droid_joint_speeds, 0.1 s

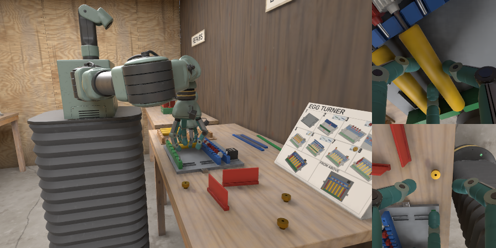R joints 93 68 -86 136 -123 115 62, 338 -299 162, 0 0 -100, -85 53 0, 55, tips 0 -36 147, 31 18 147, -31 18 146. L joints 80 27 -94 109 -133 104 -38, 437 85 42, -1 1 -100, 2 -100 -1, 36, tips 0 21 146, 25 -15 146, -23 -16 147. Torso joints 409. Base. Camera 171 -1009 387, 22 95 -21, 97 -23 -2

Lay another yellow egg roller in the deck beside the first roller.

[0.00, 0.00, 0.00, 0.00, 0.00, 0.00, 0.00, 0.61, 0.000, 0.000, 0.000, 0.000, 0.000, 0.000, 0.000, 0.000, 0.000, 0.00, 0.00, 0.00, 0.00, 0.00, 0.00, 0.00, 0.84, 0.000, 0.000, 0.000, 0.000, 0.000, 0.000, 0.000, 0.000, 0.000, 0.000, 0.000, 0.000, 0.00]
